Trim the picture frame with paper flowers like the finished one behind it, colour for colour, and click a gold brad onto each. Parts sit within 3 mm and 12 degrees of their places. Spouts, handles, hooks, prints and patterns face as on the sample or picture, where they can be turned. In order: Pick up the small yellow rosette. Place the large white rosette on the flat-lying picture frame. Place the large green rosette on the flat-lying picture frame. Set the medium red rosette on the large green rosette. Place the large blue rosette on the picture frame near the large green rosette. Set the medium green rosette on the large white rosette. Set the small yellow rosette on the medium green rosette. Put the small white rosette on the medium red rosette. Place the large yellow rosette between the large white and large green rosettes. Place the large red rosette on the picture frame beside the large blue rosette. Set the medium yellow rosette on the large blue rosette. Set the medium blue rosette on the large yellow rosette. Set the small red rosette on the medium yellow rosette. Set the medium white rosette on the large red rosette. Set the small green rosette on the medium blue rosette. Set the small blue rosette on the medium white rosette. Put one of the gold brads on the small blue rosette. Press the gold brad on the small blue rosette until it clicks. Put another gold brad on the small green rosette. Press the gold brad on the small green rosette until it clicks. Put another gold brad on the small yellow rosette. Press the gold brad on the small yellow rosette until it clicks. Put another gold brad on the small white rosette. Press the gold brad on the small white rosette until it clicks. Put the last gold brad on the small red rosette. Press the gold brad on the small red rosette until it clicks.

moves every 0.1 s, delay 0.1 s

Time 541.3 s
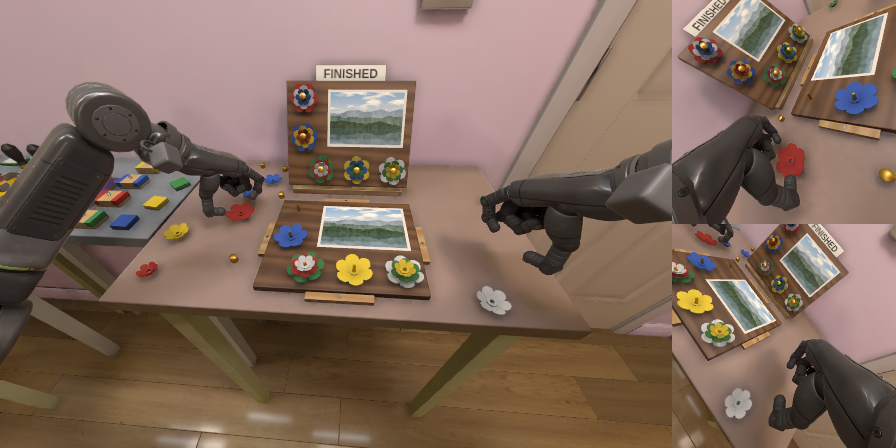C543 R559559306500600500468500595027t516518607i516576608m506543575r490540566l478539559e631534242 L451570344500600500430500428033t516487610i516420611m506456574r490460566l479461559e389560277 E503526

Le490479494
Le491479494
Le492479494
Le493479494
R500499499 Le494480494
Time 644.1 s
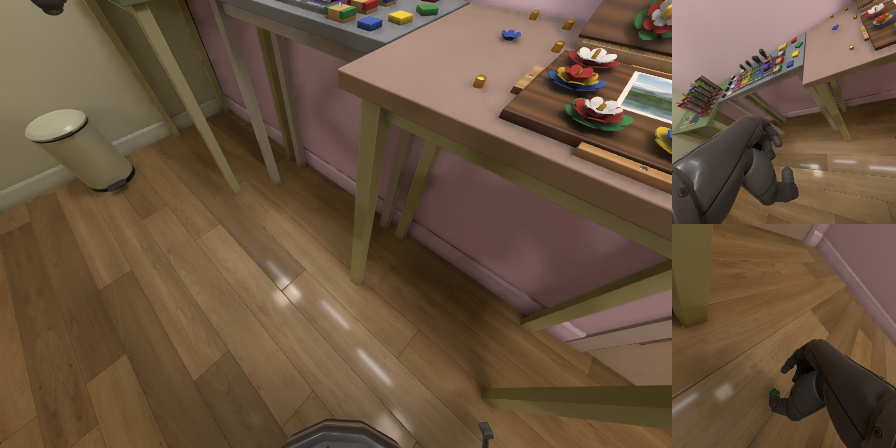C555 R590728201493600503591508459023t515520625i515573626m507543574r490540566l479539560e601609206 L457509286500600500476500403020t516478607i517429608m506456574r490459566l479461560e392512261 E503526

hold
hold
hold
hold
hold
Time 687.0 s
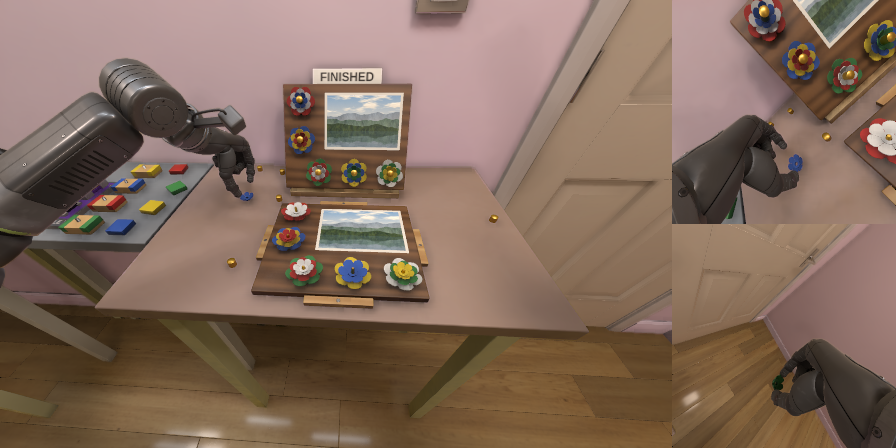C543 R618525279501599485595504532011t515528625i515566626m507543573r490541564l478540558e622500206 L450566358501600502477502403023t516479624i515426625m506457574r490460566l479461560e392547282 E503526

R532522478502502499500e513526473
R528527482502500500500e515532478
R522531488502498500500e519542487
R514532496503495500500e522551499
R505530504503492499500e522555510
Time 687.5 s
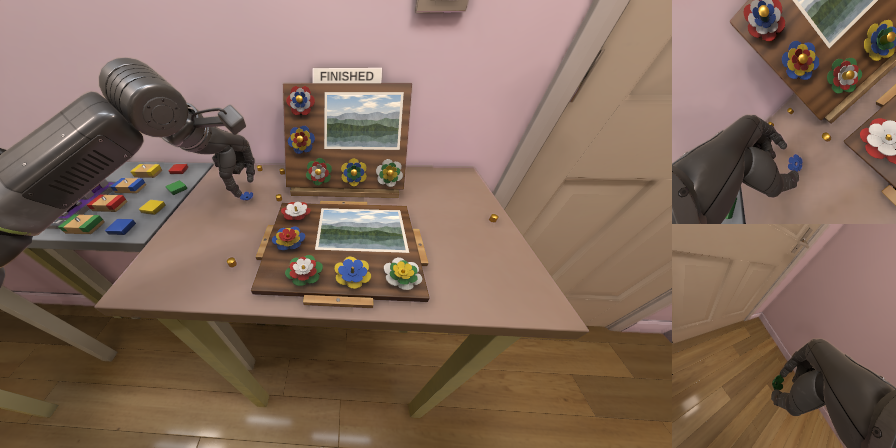C543 R633538271501599489595503532011t515528625i515566626m507543573r490541564l478540558e631520197 L450566358501600501477502403023t516479624i515426625m506457574r490460566l479461560e392547282 E503526

R498526510502490499500e517549516
R493522513502489500500e511539517
R490518514502489500500e507532518
R489512514502490500500e505525517
R490508512501492500500e504519516
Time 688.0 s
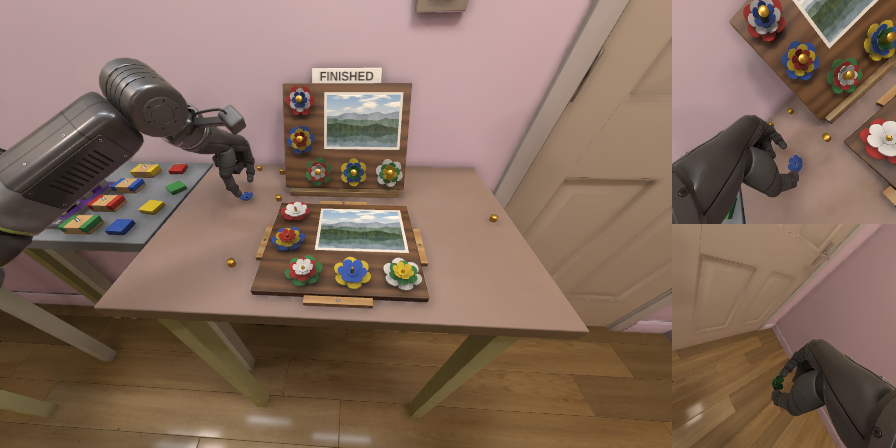C543 R631550276502600493588501547011t515528625i515566626m507543573r490541564l478540558e636537203 L450566358501600501477502403023t516479624i515426625m506457574r490460566l479461560e392547282 E503526

R492504509501494500500e503513513
R493502507501495500500e502508510
R494501505500496500500e501506508
R492502508500495501500e501505509
R489502512501492501500e501504511
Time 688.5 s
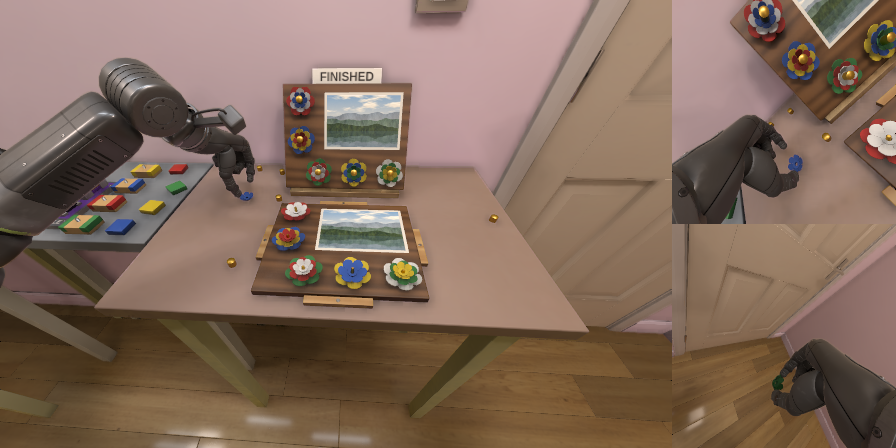C543 R627553282503600495582501557011t515528625i515566626m507543573r490541564l478540558e637544210 L450566358501600502477502403023t516479624i515426625m506457574r490460566l479461560e392547282 E503526

R486501515502490501500e500504512
R484500515502490500500e500503513
R484498514501490500500e500503515
R485497514501491501500e500498512 Le501499501
R486496513501491501500e499497511
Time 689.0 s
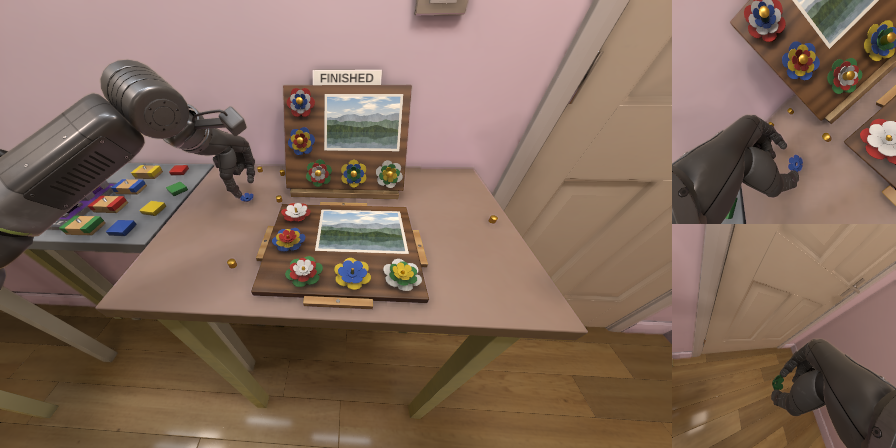C543 R620554290502600497571501571011t515528625i515566626m507543573r490541564l478540558e637546216 L450566358501600502477502403023t516479624i515426625m506457574r490460566l479461560e392547282 E503526

R485494513502492501500e499495510 Le501500502
R486494511502492501500e499496511
R488493508501493501500e499497509
R490494507501494501500e500496508
R491494506501495500500e499494506 Le501499501
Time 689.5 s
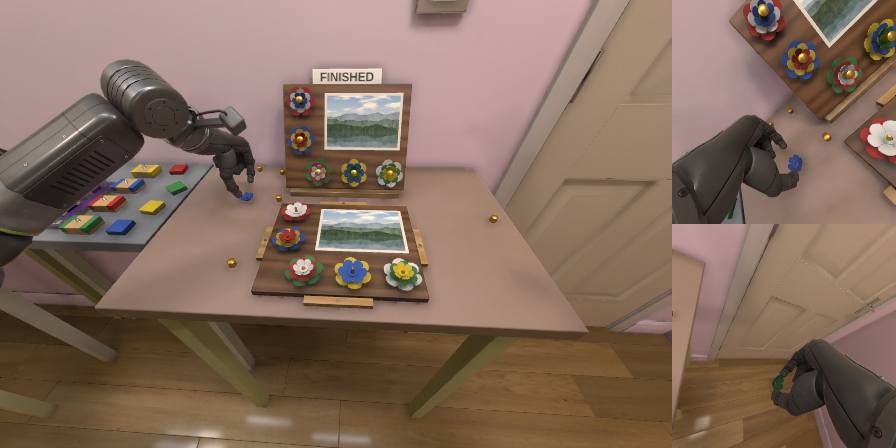C543 R614552296501600499561500580011t515528625i515566626m507543573r490541564l478540558e637543221 L450566358501600502477502403023t516479624i515426625m506457574r490460566l479461560e392546282 E503526

R492495504501496500500e499496506
R494495504501497501500e499497505
R495496503500498501500e499497504
R496496501500498500500e499497503
Re500498501 Le501504502
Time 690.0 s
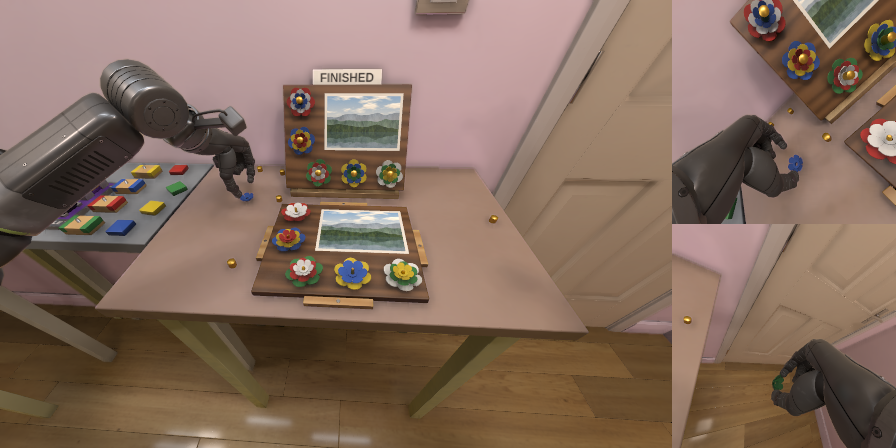C543 R611550299500600500556500583011t515528625i515566626m507543573r490541564l478540558e636542222 L450566358501600502477502403023t516479624i515426625m506457574r490460566l479461560e392546281 E503526

hold
hold
L500497499501500500500
hold
hold
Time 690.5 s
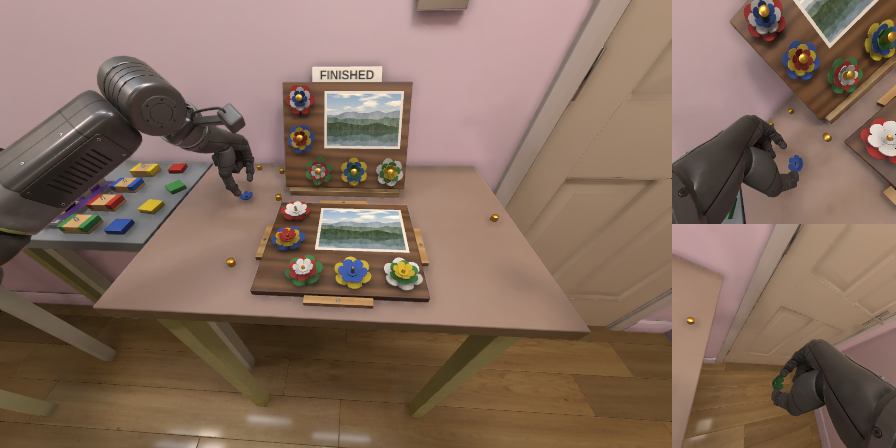C543 R610549298500600500555500583011t515528625i515566626m507543573r490541564l478540558e636541222 L450565358500600502478502403023t516479624i515426625m506457574r490460566l479461560e392546281 E503526

R495499500500499500500
R489498500500497499500
R480497500500494498500
R471497501499492496500
R460496502499489495500
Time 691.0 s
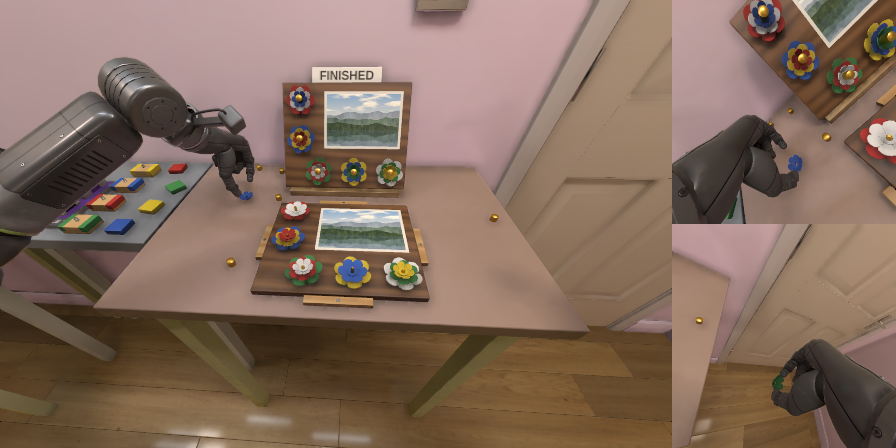C543 R605549299502600500550499586011t515528625i515566626m507543573r490541564l478540558e636539226 L450566358500600502478502403023t516479624i515426625m506457574r490460566l479461560e392547282 E503526

R451495502499486495500
R445496502498484494500
R443497502498484494500
R442497502498483494500e481480539
R442497502499483494500e477471534
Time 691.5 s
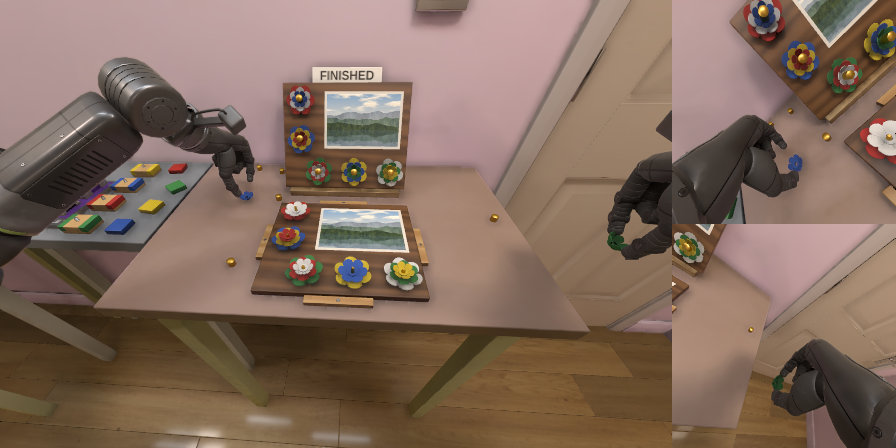C543 R579548300513599499526498596011t515528625i515566626m507543573r490541564l478540558e629531245 L450566358500600502478502403023t516479624i515426625m506457574r490460566l479461560e392546282 E503526

R443498501499483494500e475466529
R444499501498484494500e472470531
R444500502498484494500e467476535
R443502502498484494500e464482537
R443503502499483494500e460485536
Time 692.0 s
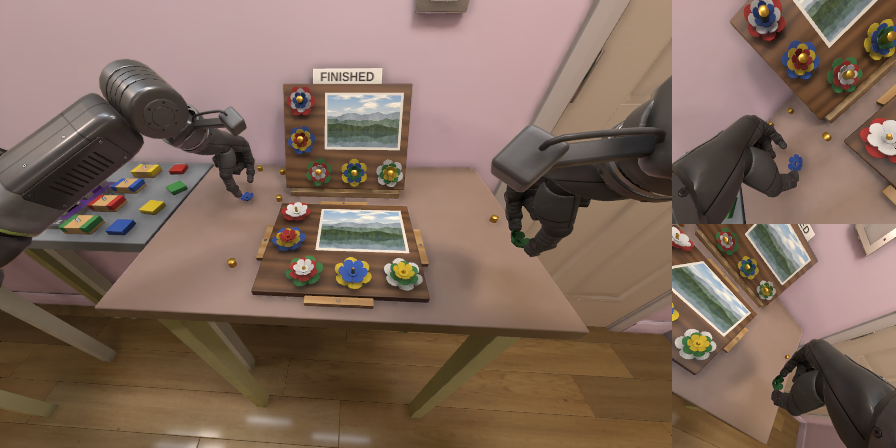C543 R550548302525597501496500600011t515528625i515566626m507543573r490541564l478540558e613517262 L450566358500600502478502403023t516479624i515426625m506457574r490460566l479461560e392547282 E503526

R444504502499483494500e457487533
R444506502498483494500e456490531
R446510501498484495500e455494528
R448513501499485495500e456497525
R452515501499486495500e457500522
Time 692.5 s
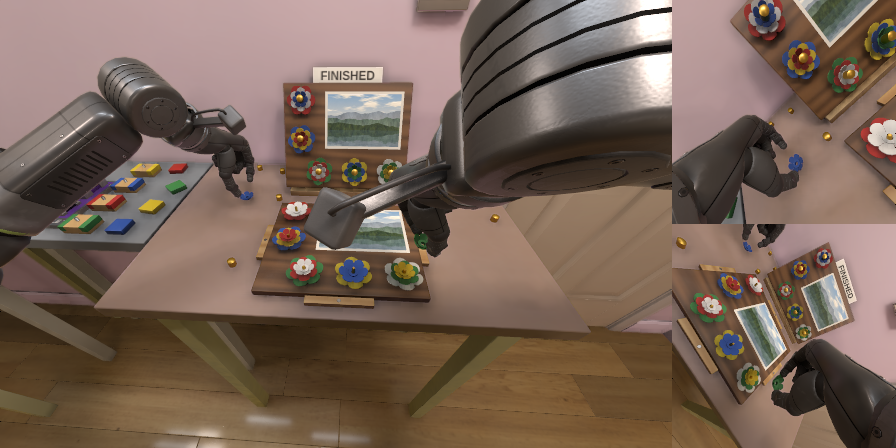C543 R522552304534594506468505594011t515528625i515566626m507543573r490541564l478540558e590511277 L450566358500600502478502403023t516479624i515426625m506457574r490460566l479461560e393546281 E503526

R461516501499488496500e465503517
R472515500499491497500
R482512500500494499500
R490508500500496500500
R496503499
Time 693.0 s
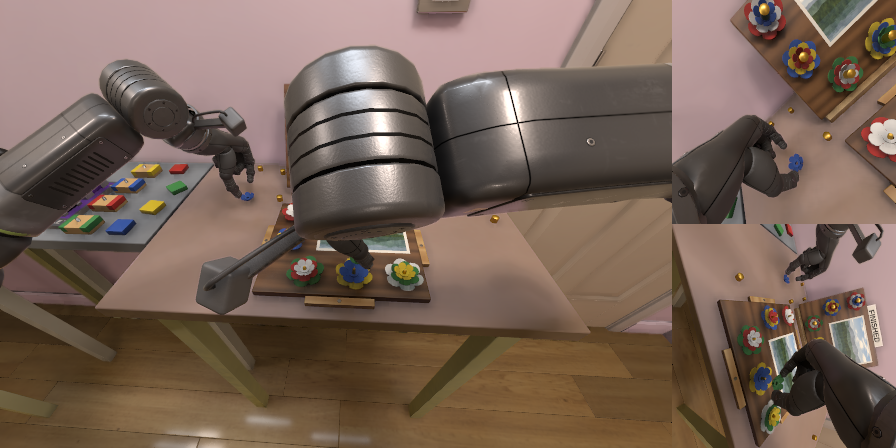C543 R506560305539592511453509588011t515528625i515566626m507543573r490541564l478540558e578513283 L451566358501600502478502403023t516479624i515426625m506457574r490460566l479461560e393547281 E503526

L501498499
hold
R501499499
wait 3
R502499499
hold
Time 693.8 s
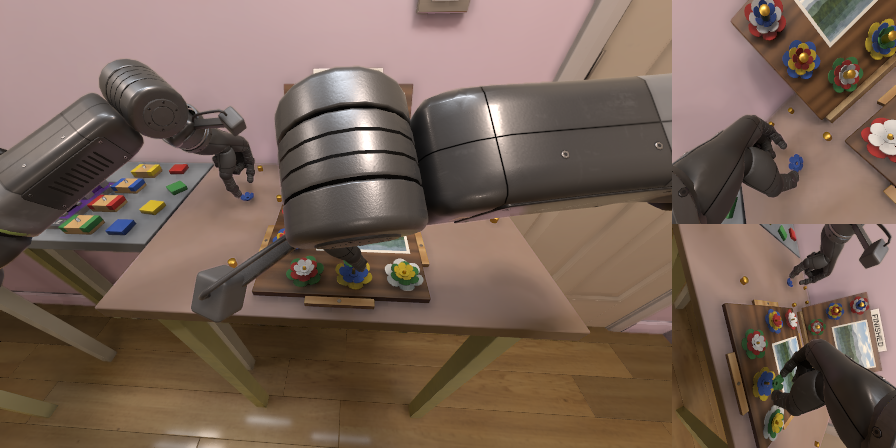C543 R505560305538592512452509587011t515528625i515566626m507543573r490541564l478540558e578513283 L450566358501600502478502403023t516479624i515426625m506457574r490460566l479461560e393547281 E503526

hold
hold
R501504498
R501508497
R501508498
R502504500
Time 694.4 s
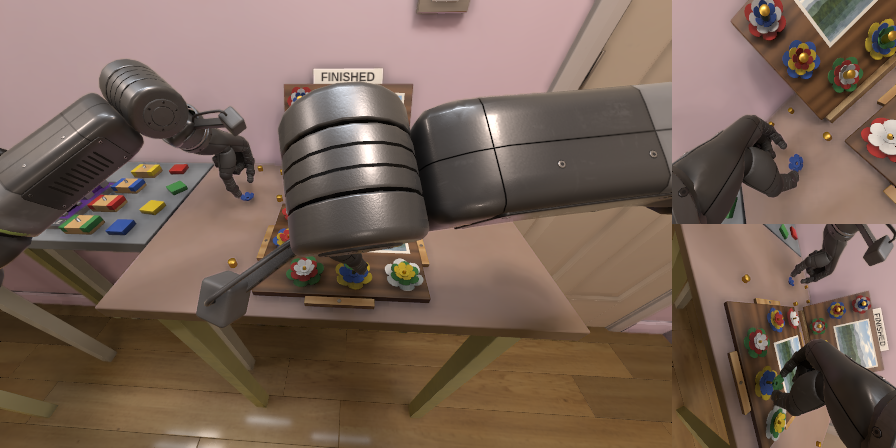C543 R505563304538592511452509587011t515528625i515566626m507543573r490541564l478540558e578515284 L450566358501600502478502403023t516479624i515426625m506457574r490460566l479461560e393547282 E503526

R502502500
R502501500
R501501500
R501501499
R501502499
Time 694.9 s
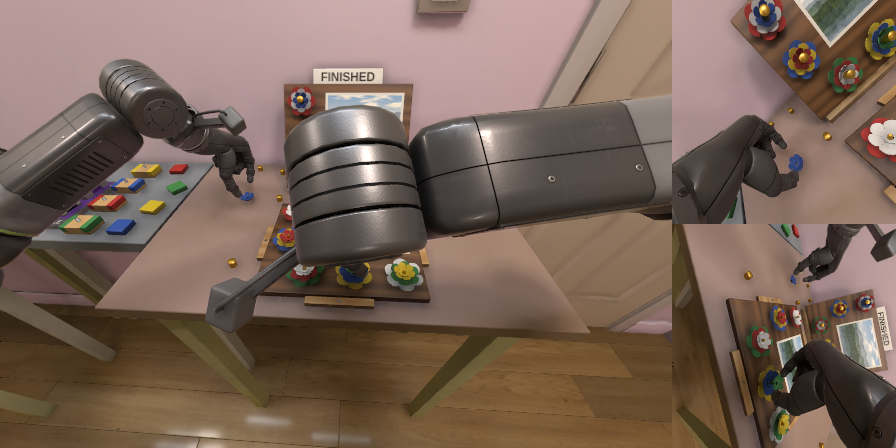C543 R505564305538592512452509587011t515528625i515566626m507543573r490541564l478540558e578515284 L450566358501600502478502403023t516479624i515426625m506457574r490460566l479461560e393547281 E503526

R501502499
R501501499
hold
hold
hold
R501500499
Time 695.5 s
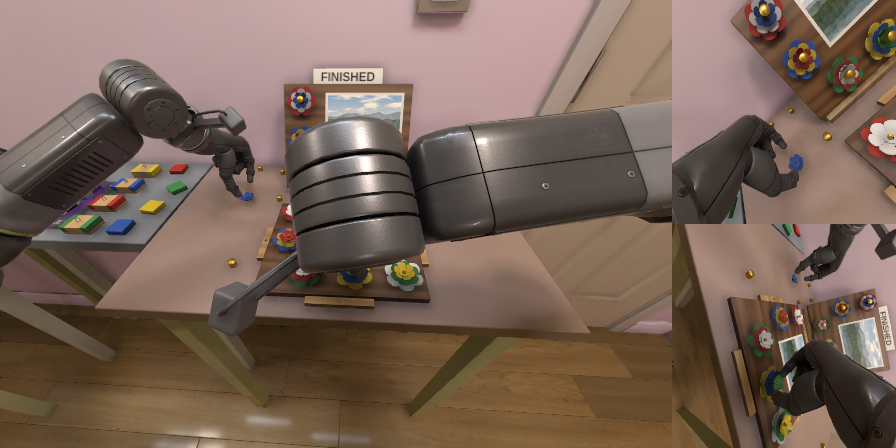C543 R506565305538592512452509587011t515528625i515566626m507543573r490541564l478540558e578516284 L450566358501600502478502403023t516479624i515426625m506457574r490460566l479461560e393547281 E503526

Rt500499500i500500499r500499501l500499501
R501500499t500498500i500502500m500501501
Rt500497500i500503500r500500501
hold
hold
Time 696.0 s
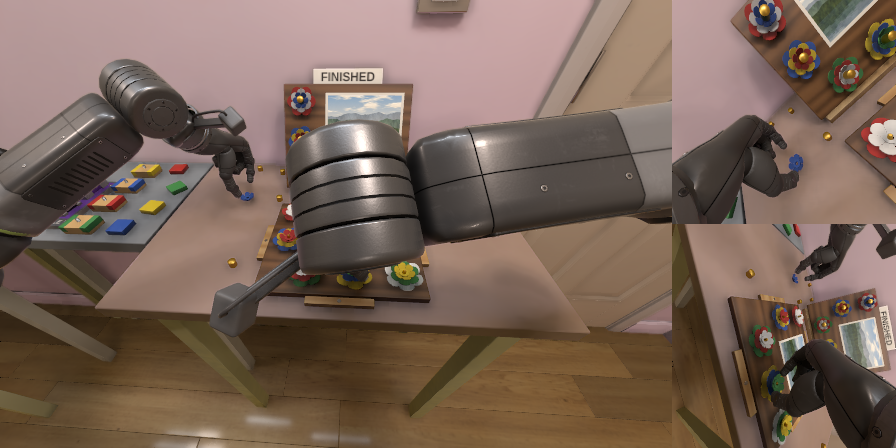C543 R506566305538592512452509587016t514526625i515568626m507544574r490540566l478539559e578516284 L450566358501600502478502403023t516479624i515426625m506457574r490460566l479461560e393547281 E503526

hold
hold
Rt501499500i500501500
Rt501496500i500504500
hold
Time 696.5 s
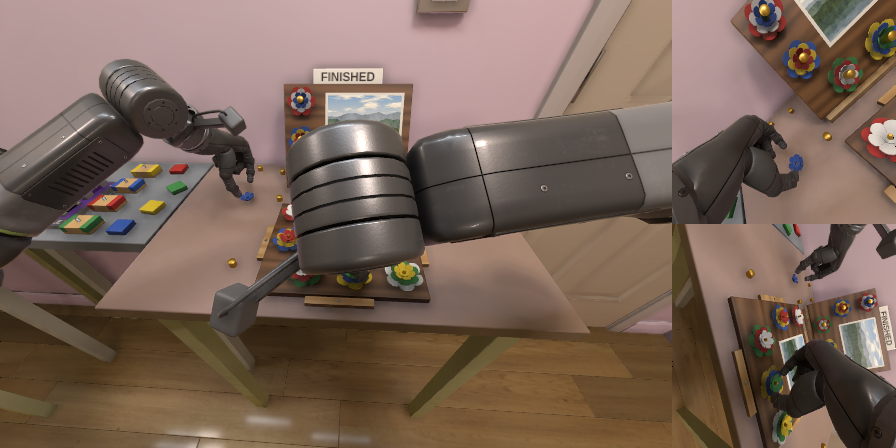C543 R506566305538592512452509587018t515524625i515570626m507544574r490540566l478539559e578516284 L450566358501600502478502403023t516479624i515426625m506457574r490460566l479461560e393547281 E503526

hold
hold
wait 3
R500498499t500499500i500501500
R500496499
R501493499
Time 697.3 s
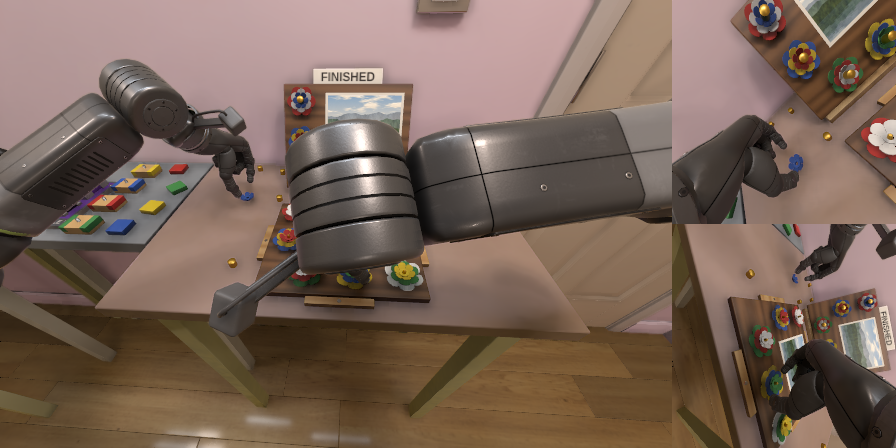C543 R505565305538592512452509587023t515521625i515573626m507544574r490540566l478539559e578516284 L450566358501600502478502403023t516479624i515426625m506457574r490460566l479461560e393547281 E503526

R503491499500501500500
R506489500500502501500
R512486502500503503500
R520482505500505505500
R531481508500509507500
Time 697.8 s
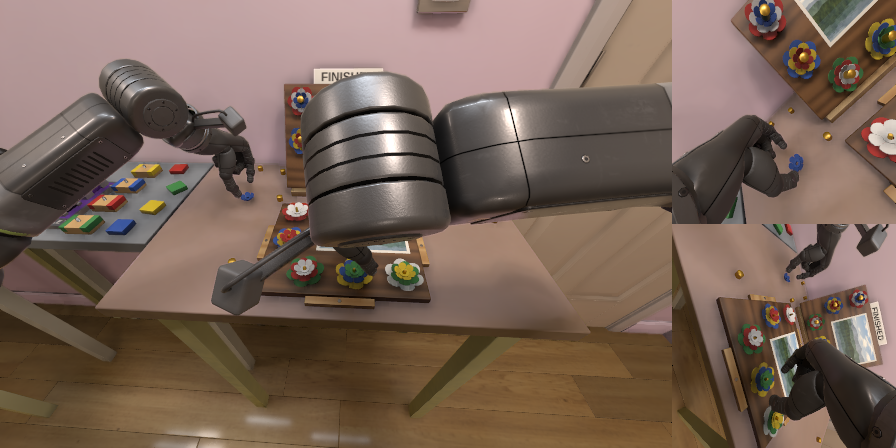C543 R510559306535593510455508589023t515521625i515573626m507544574r490540566l478539559e583514282 L451566358501600502478502403023t516479624i515426625m506457574r490460566l479461560e393547281 E503526

R540482511500512509500
R547486513500514510500
R549490513500515511500
R550494513500515512500
R550496513500515511500
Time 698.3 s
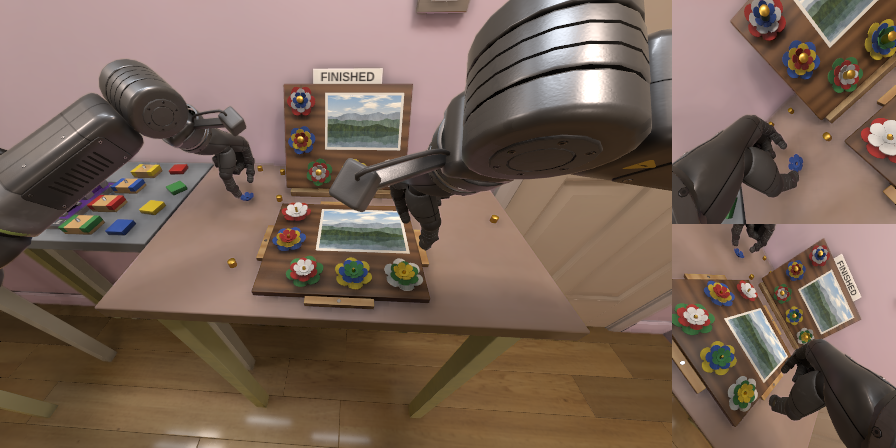C543 R532553312519598503477501597023t515521625i515573626m507544574r490540566l478539559e605520272 L450566358501600502478502403023t516479624i515426625m506457574r490460566l479461560e393547281 E503526

R549498513500514511500
R545499512500513510500e531515474
R538500510500511508500e524512477
R530500508500509507500
R520500505500506504500
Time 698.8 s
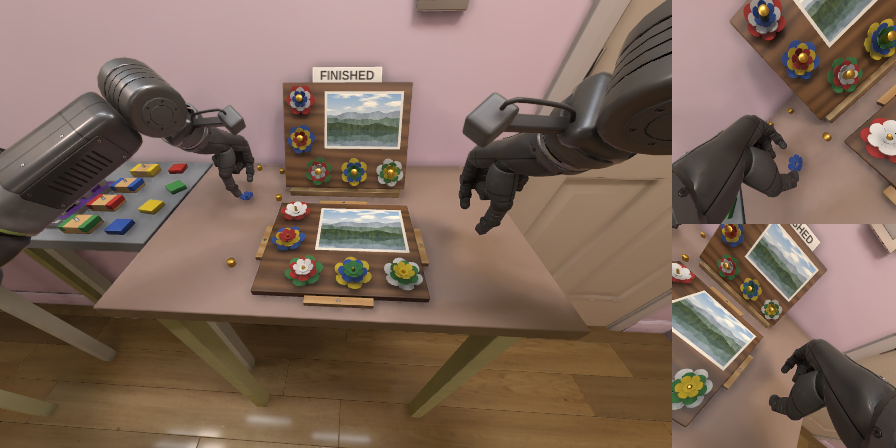C543 R552553318502600500499500600023t515521625i515573626m507544574r490540566l478539559e620527259 L450565358500600502478502403023t516479624i515426625m506457574r490460566l479461560e392546281 E503526

R512500503500504502500
R505499501500502501500
hold
hold
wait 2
R499499499
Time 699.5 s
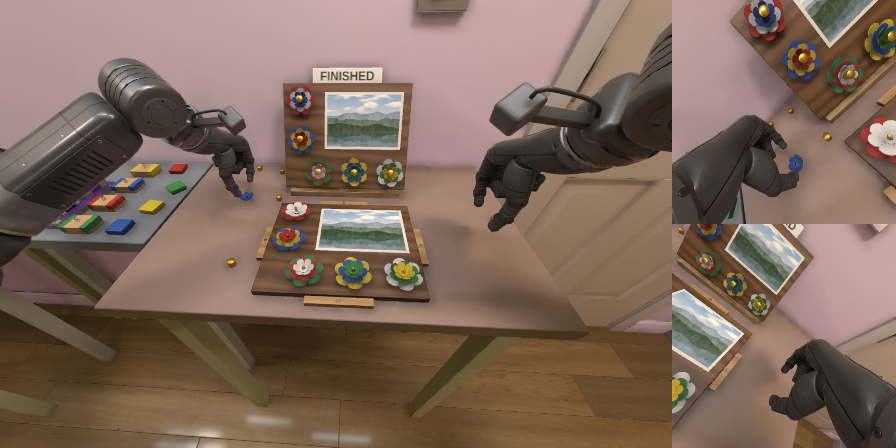C543 R556553319500600500502500600023t515521625i515573626m507544574r490540566l478539559e621529257 L450566358500600502478502403023t516479624i515426625m506457574r490460566l479461560e392547281 E503526

R498499499
hold
hold
hold
L500506498
L499513498
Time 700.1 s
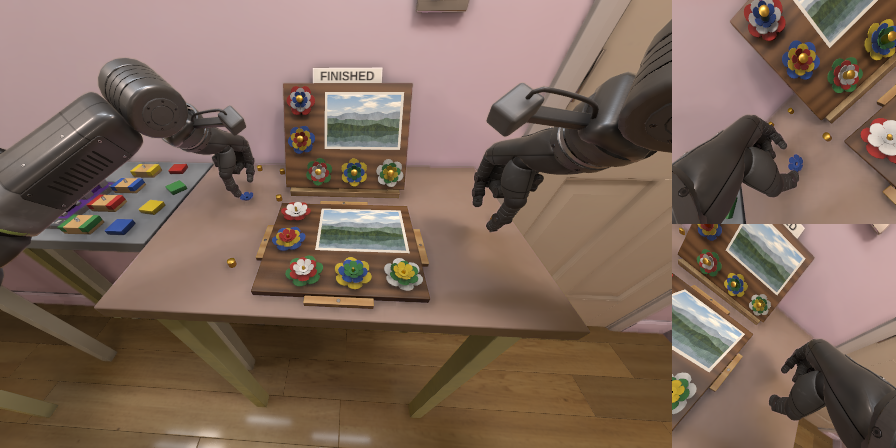C543 R555553319500600500502500600023t515521625i515573626m507544574r490540566l478539559e621529258 L450566358500600502478502403023t516479624i515426625m506457574r490460566l479461560e392547281 E503526

L499513499
L499508499t500497500i500503500
L500504499t500495500i500505500
L500502499
Lt499496500i499505500
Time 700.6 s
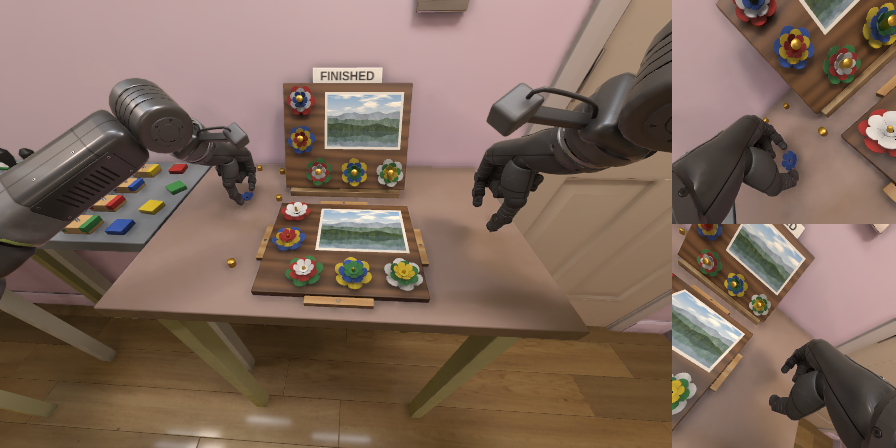C543 R555553319500600500502500600023t515521625i515573626m507544574r490540566l478539559e621529258 L450571358500600502478502403018t516476624i516430625m506457574r490460566l479461560e391549281 E503526

Li500503499m500500499r500500499l500500499
Lt500498499i500503499m500500498r500499498l500500498
Li500501500m500500501r500499500l500501500
Lt500498500i500502500m500500499r500500499l500500499
L500499499r500500499
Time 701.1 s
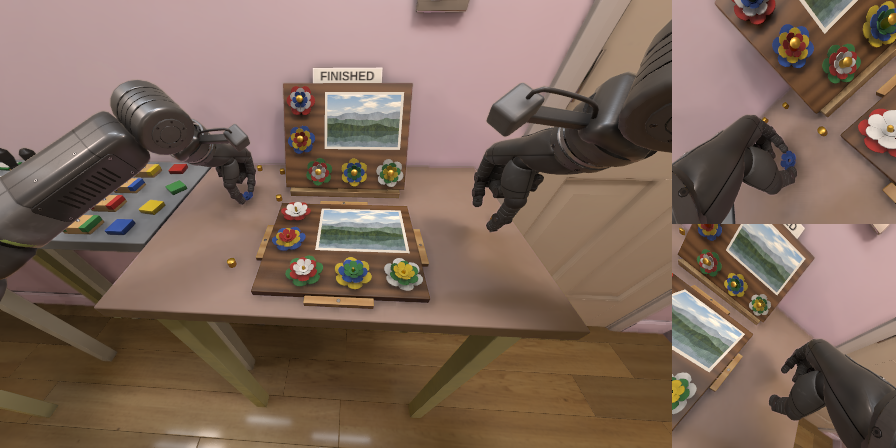C543 R555553319500600500502500600023t515521625i515573626m507544574r490540566l478539559e621529258 L450571358500600502478502403013t515473624i515433625m506457574r490459565l479461559e391549281 E503526

Lm500500497r500500498l500499498
Li500502500
L500498499t501498500r500500498
L500497499t501497499i500502500
L500496499
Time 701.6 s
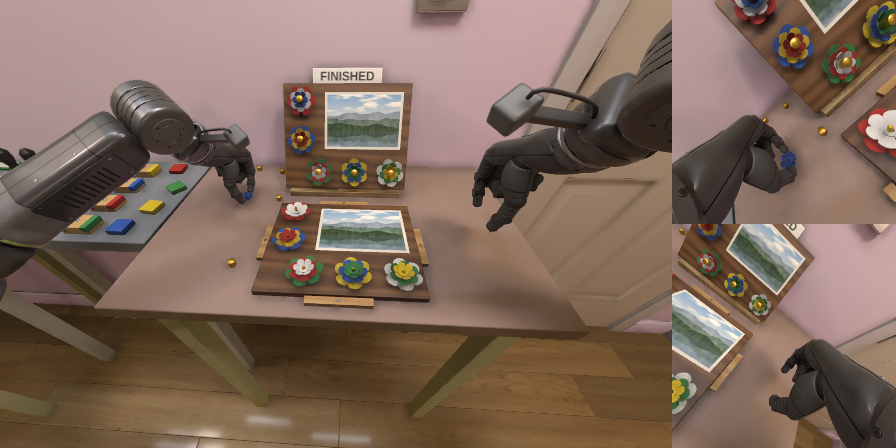C543 R555553319500600500502500600023t515521625i515573626m507544574r490540566l478539559e621529258 L450571358500600502478502403011t515472624i515435625m507457571r490460563l478460557e391549281 E503526

L500496499
Lt499500500r500500501
Lt500501501m500500501
Ll501500501
Li500499500r500500501
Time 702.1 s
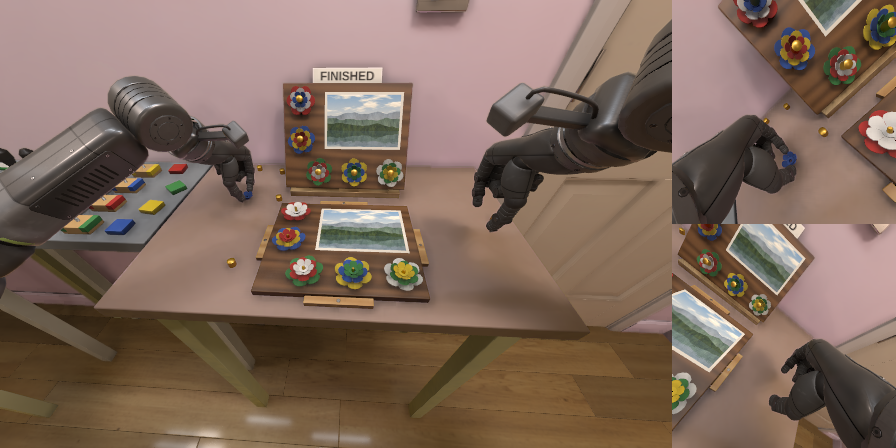C543 R555553319500600500502500600023t515521625i515573626m507544574r490540566l478539559e621529258 L450570358500600502478502403010t515471624i516436625m507457571r490460563l478460557e391549281 E503526

Lm500500501
L500499499500496500500r500500501
L499499500500489500500t500502500i500498500m500500502r500500501l500500501
L499499500500487500500t500504500i500496500r500500502
Lt500505500i500496500m500500502l500500501
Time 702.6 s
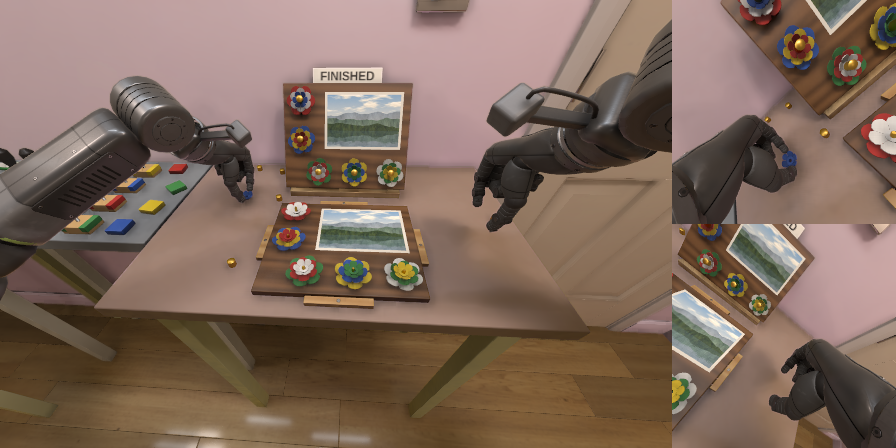C543 R555553319500600500502500600023t515521625i515573626m507544574r490540566l478539559e621529258 L450570358500600502487502401013t515473625i516433625m507457573r490460565l479460558e392549281 E503526

L500501499l500501501
L500502499
L500502499i499499500
hold
L500500499
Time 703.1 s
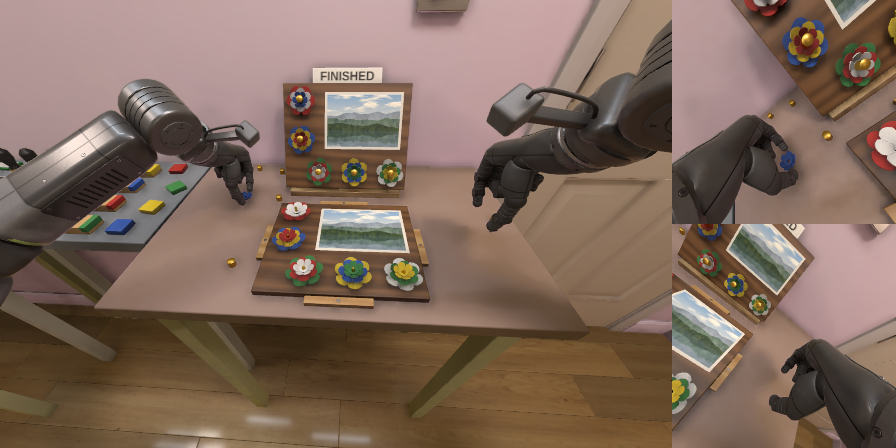C543 R555553319500600500502500600023t515521625i515573626m507544574r490540566l478539559e621529258 L450571358500600502491502400018t515477625i515430625m507457574r490460566l479461559e393549282 E503526

Lt500498500i500502500
Lt500496499m500500499r500500499l500499499
Lt500496499i500503499m500500498r500500498l500499498
Lt500496499m500500497r500500497
Lt500498500l501500498
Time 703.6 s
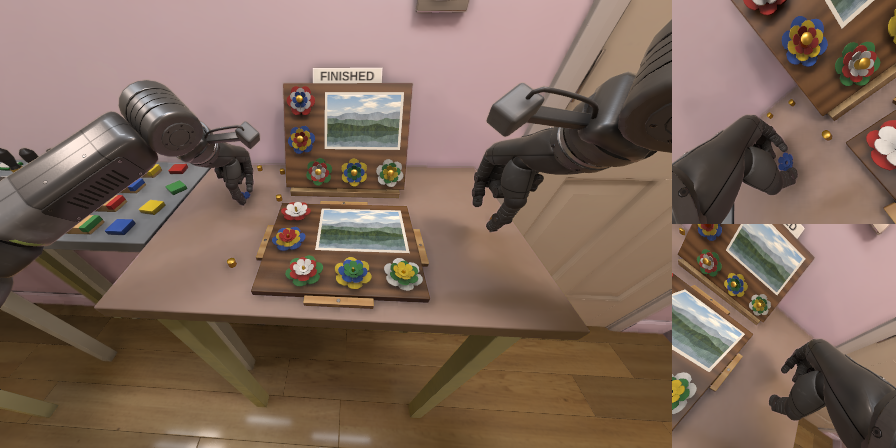C543 R555554319500600500502500600023t515521625i515573626m507544574r490540566l478539559e621529258 L450572358500600502491502400014t515474624i515432625m507457573r490460564l478460558e392549282 E503526

Lm500500498
hold
hold
hold
hold
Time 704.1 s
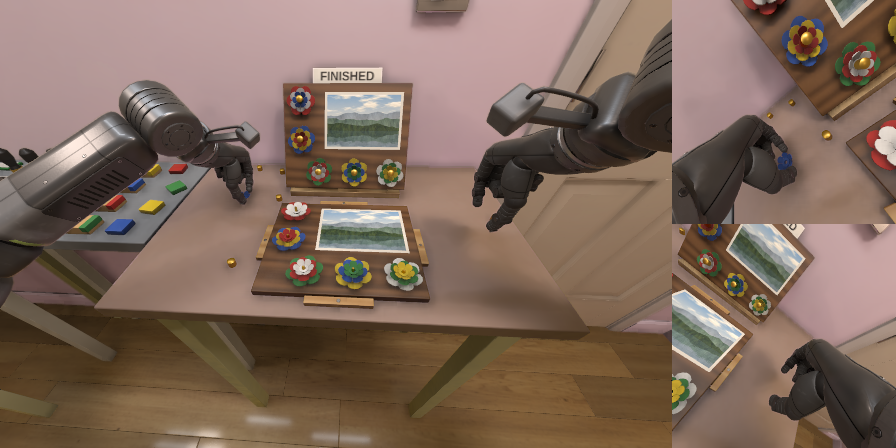C543 R555553319500600500502500600023t515521625i515573626m507544574r490540566l478539559e621529258 L450572358500600502491502400013t515472624i515433624m507457571r490460563l479461557e392549282 E503526

hold
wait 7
Li500500501
L500498499t500503500i500498501m499500501r500500501l500500501
Lt500506501i500495501m499500502r500500502l500500502
Lt500506500
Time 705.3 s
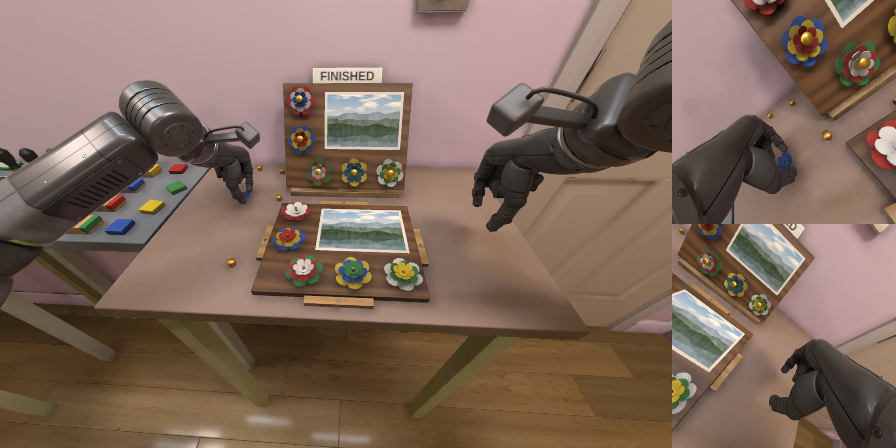C543 R555553319500600500502500600023t515521625i515573626m507544574r490540566l478539559e621529258 L450572358500600502491502400015t515474624i515431625m506457571r490460563l479461557e392549282 E503526

Lm500500502r500500502l500500502
Lt500502500m500500502
Li500499500
hold
hold
hold
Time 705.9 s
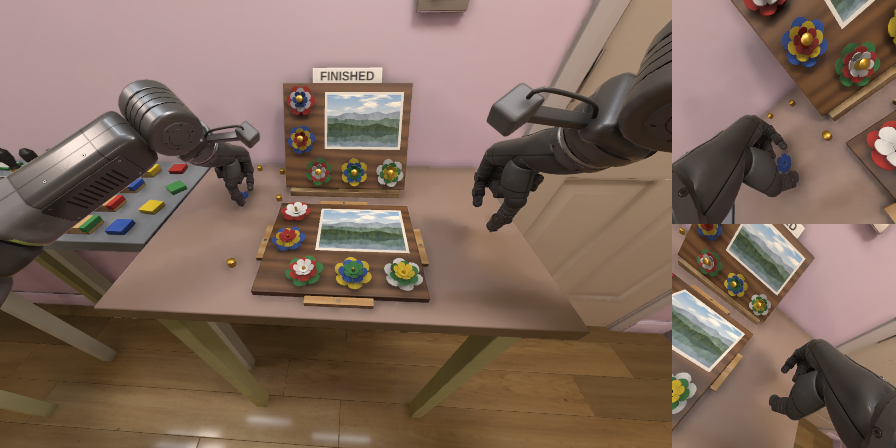C543 R555553319500600500502500600023t515521625i515573626m507544574r490540566l478539559e621529258 L450571358500600502491502400022t515479624i515427626m506457574r490460566l479461559e392549282 E503526

L500498499500499500500
L499498499500498500500
L499499499500497500500
L499499499500495500500
L499499500500493500500
L498499500500491500500
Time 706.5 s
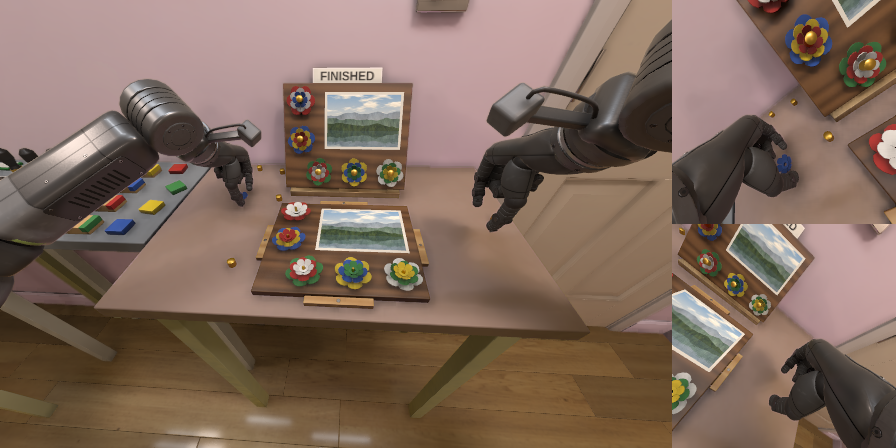C543 R555553319500600500502500600023t515521625i515573626m507544574r490540566l478539559e621529258 L450571358500600502496502400022t515479625i515427626m506457574r490460566l479461559e393549282 E503526

L497499500499489500500
L497499499499489500500
L498499499499490500500
L498499499500492500500
L499499500500494500500
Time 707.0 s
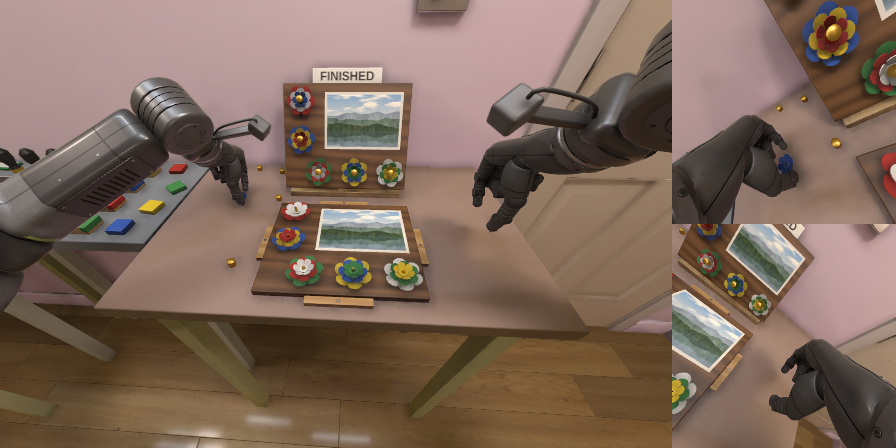C543 R555553319500600500502500600023t515521625i515573626m507544574r490540566l478539559e621529258 L448571358500600500514500401022t515479625i515427626m506457574r490460566l479461559e395548284 E503526

L499499499500496500500
hold
L499498499500499500500
hold
L500499499
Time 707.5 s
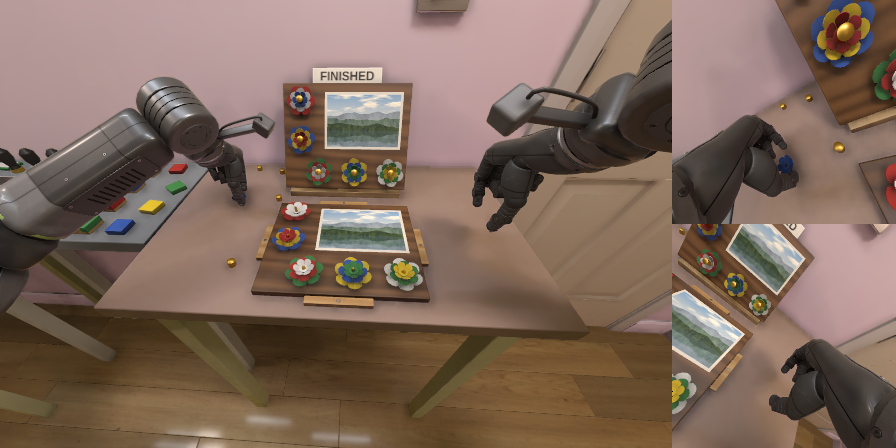C543 R555553319500600500502500600023t515521625i515573626m507544574r490540566l478539559e621529258 L448571358500600500519500402022t515479625i515427626m506457574r490460566l479461559e396548284 E503526

hold
hold
hold
hold
hold
hold
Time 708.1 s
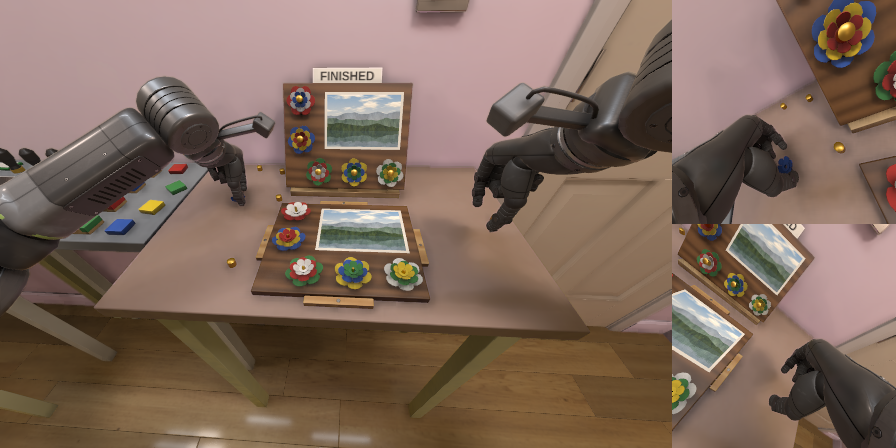C543 R555553319500600500502500600023t515521625i515573626m507544574r490540566l478539559e621529258 L448571358500600500519500402022t515479625i515427626m506457574r490460566l479461559e396548284 E503526

hold
hold
hold
hold
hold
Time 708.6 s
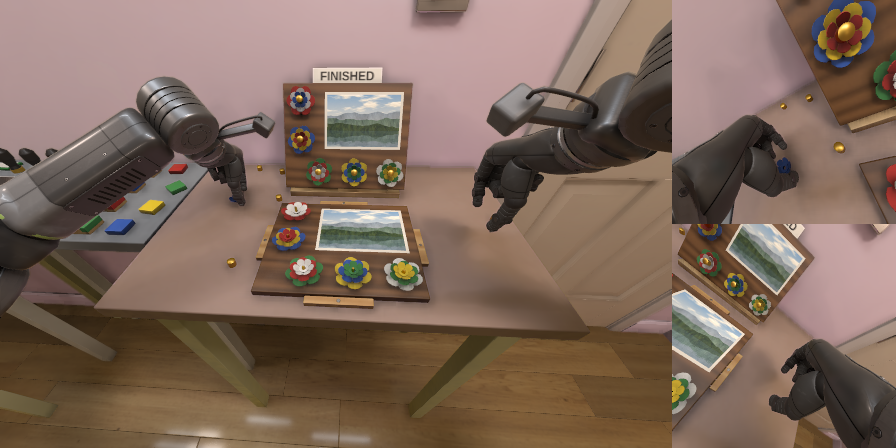C543 R555553319500600500502500600023t515521625i515573626m507544574r490540566l478539559e621529258 L448571358500600500519500402022t515479625i515427626m506457574r490460566l479461559e396548284 E503526

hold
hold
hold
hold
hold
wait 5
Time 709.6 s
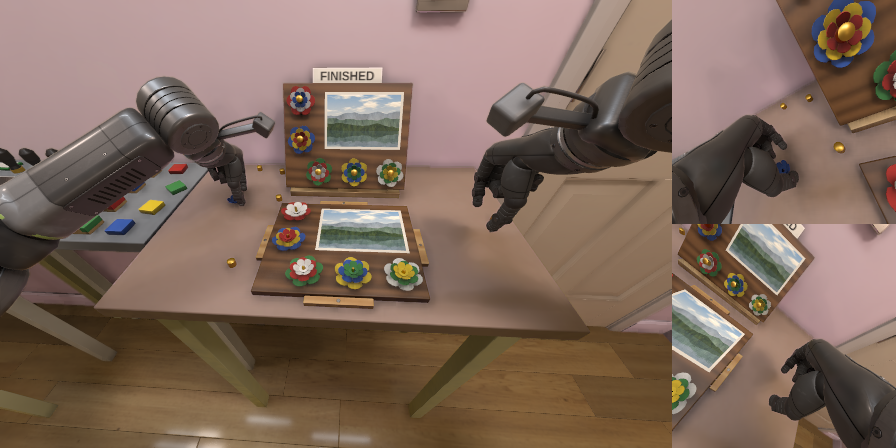C543 R555553319500600500502500600023t515521625i515573626m507544574r490540566l478539559e621529258 L448571358500600500519500402022t515479625i515427626m506457574r490460566l479461559e396548284 E503526

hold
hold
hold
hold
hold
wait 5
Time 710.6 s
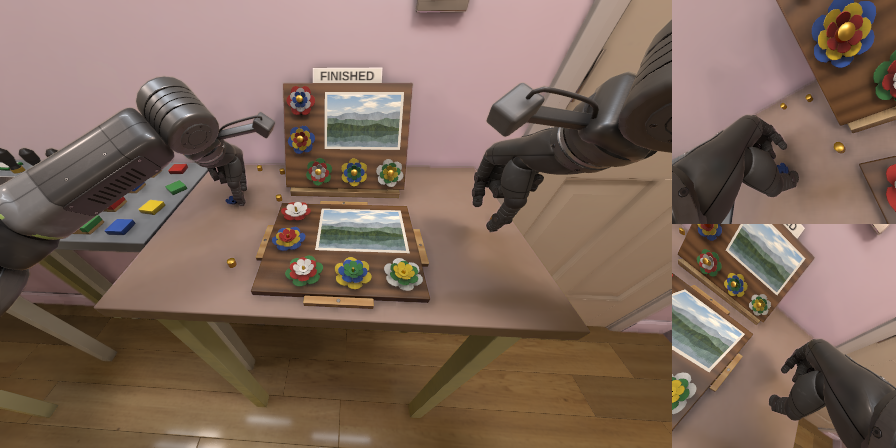C543 R555553319500600500502500600023t515521625i515573626m507544574r490540566l478539559e621529258 L448571358500600500519500402022t515479625i515427626m506457574r490460566l479461559e396548284 E503526

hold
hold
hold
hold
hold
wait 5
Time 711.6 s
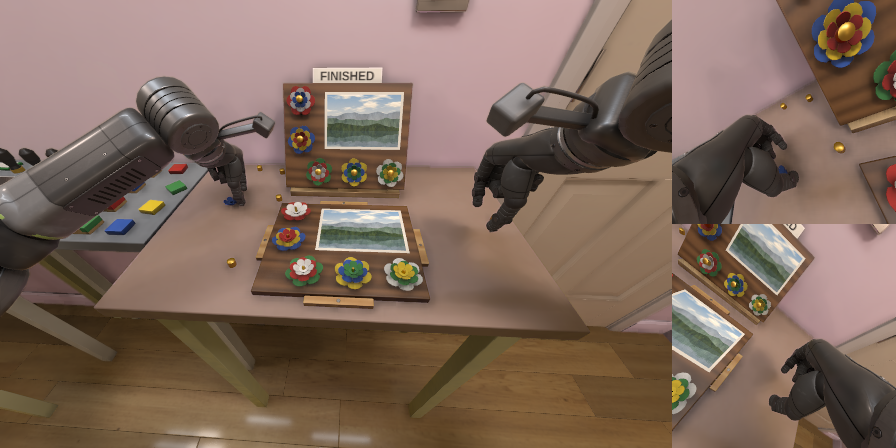C543 R555553319500600500502500600023t515521625i515573626m507544574r490540566l478539559e621529258 L448571358500600500519500402022t515479625i515427626m506457574r490460566l479461559e396548284 E503526

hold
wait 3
L500495499
L500492499e502493501
L500492499500501500500
L499493498500503500500
